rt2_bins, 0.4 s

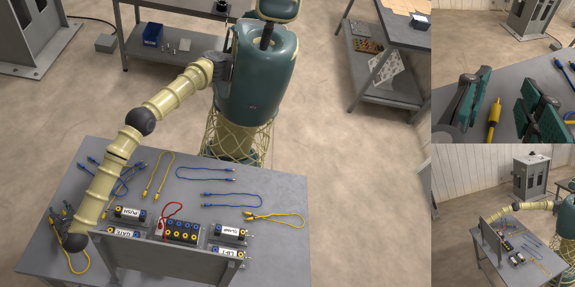R 784 -769 71, -66 -58 -48, -67 75 0, 42. Base. Camera 1301 -244 1299, -61 5 -79, -6 99 11

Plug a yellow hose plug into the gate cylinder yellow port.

0 125 128 120 138 117 125 192 128 128 128
